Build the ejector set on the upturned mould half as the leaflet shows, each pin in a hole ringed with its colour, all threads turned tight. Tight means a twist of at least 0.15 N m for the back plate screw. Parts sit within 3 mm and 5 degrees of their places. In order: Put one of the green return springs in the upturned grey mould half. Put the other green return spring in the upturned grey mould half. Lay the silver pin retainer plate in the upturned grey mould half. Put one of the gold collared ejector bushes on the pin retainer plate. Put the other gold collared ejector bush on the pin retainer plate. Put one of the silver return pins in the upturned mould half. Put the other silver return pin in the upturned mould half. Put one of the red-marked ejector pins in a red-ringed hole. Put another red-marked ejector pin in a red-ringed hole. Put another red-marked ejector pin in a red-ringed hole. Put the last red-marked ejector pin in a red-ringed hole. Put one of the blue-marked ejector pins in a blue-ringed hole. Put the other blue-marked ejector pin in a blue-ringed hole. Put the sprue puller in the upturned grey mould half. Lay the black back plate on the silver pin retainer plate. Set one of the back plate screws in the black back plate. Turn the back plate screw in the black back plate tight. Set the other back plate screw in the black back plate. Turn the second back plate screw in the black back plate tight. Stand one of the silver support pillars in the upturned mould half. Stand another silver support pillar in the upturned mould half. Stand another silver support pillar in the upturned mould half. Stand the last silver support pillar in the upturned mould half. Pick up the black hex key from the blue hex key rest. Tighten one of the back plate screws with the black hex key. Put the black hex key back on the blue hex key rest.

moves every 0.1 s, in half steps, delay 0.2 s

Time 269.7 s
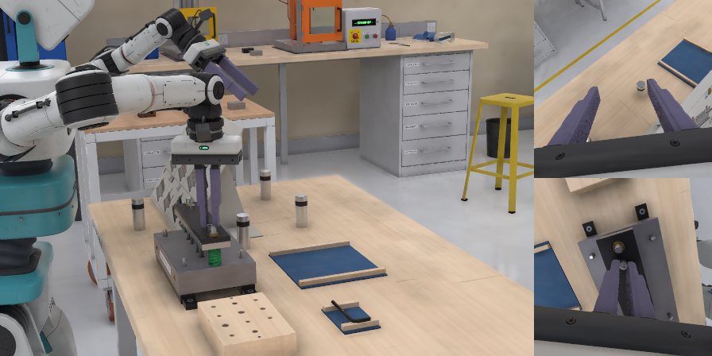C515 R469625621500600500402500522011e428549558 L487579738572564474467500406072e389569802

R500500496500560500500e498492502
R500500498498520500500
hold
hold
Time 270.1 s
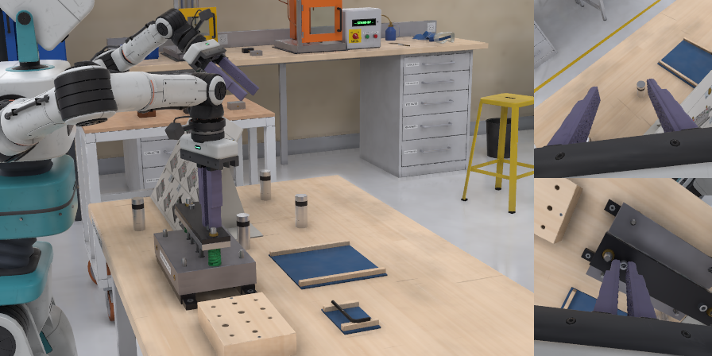C515 R470625621500600500437500578011e428548559 L487579739572564474467500406072e389569802

R500500498500500500510
R500500500502492498506
R498500500502454498500
R496500502500414500500
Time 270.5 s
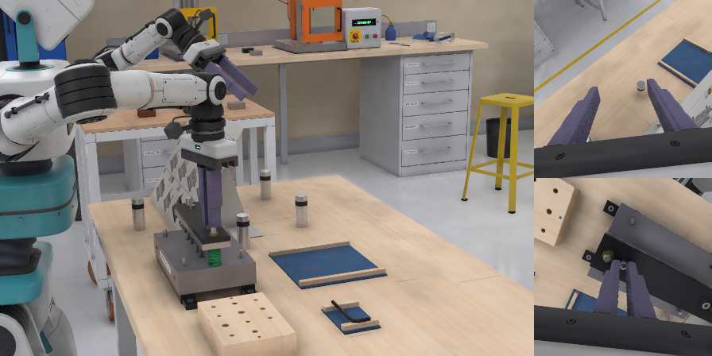C515 R470625621500600500437500577011e428548558 L487579739572564474467500406072e389569802

R494500502498396500500e502506500
R496500502500392500500
R496500502500392500500
R496500500500394500500e500506496
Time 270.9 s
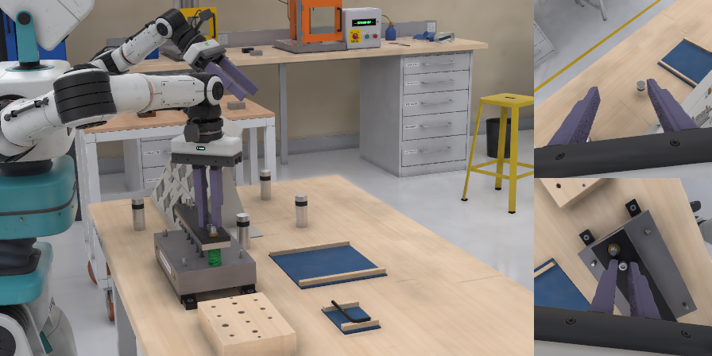C515 R469625621501600500403501525017e428549558 L487579739572564474467500406072e389569802

R496500498500394500500
R494500498500394500500
R494500496500394500500
R496500496500394500500e498504498
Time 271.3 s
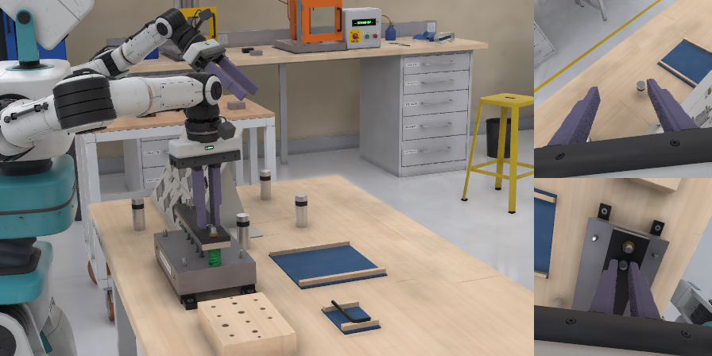C515 R468625621500600501421501438017e428552557 L487579739572564474467500406072e389568802

R498500496500392500500
R500498496500400500483
R500500498498440500500
R500500500498480500500
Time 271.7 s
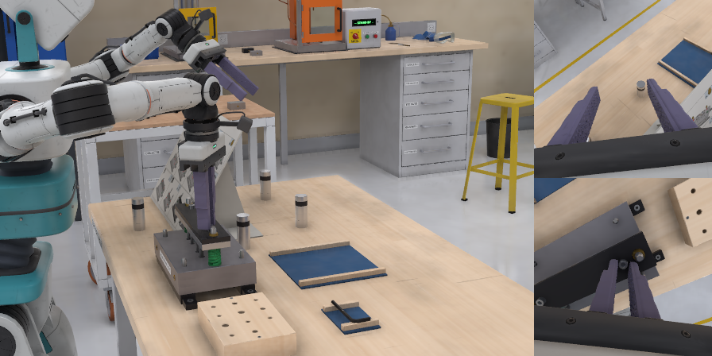C515 R467624620500600501481501402017e427553556 L487579739572564474467500406072e389569802

hold
hold
hold
R500502500500508500500
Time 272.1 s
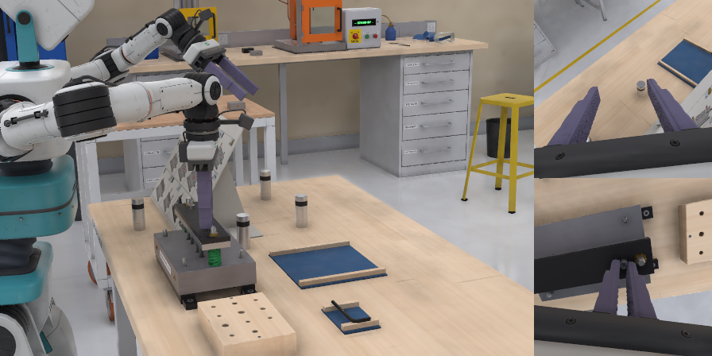C515 R467624620500600500499500400011e428554556 L487579739572564474467500406072e389569802

R500502502500546500500e498492500
R500502504500586500500
R502502504500602500500
R502502502502606500500e498492502
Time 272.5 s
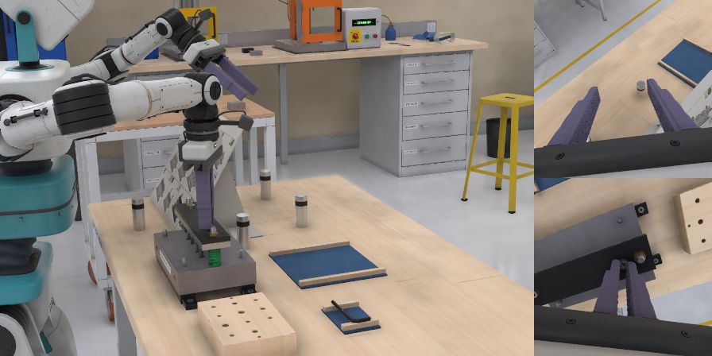C515 R467624620500600500465500406011e428553556 L487579739572564474467500406072e389568802

R504502502502608500500
R504502500500606500500
R504502500500606500500e500488504
R504502498500608500500
